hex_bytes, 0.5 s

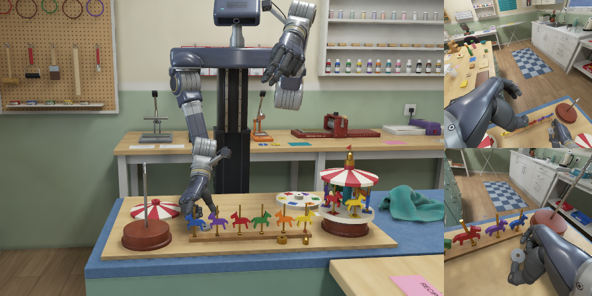R -42 440 1043, 34 90 -26, -63 2 -78, 27, tips 16 18 107, 16 76 108, 6 44 74, -9 40 66, -21 39 59. L 117 36 1025, -50 87 -5, -10 0 99, 47, tips 15 -16 125, 24 -78 125, 7 -78 125, -10 -41 66, -21 -39 60. Base. Camera 470, 0 21 98, 100 -1 0

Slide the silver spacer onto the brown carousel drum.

7B5805897800800800B4F800800800800800800800800800800800800800800800800800800800800800822800800800800800800800800800800800800800800800800800800
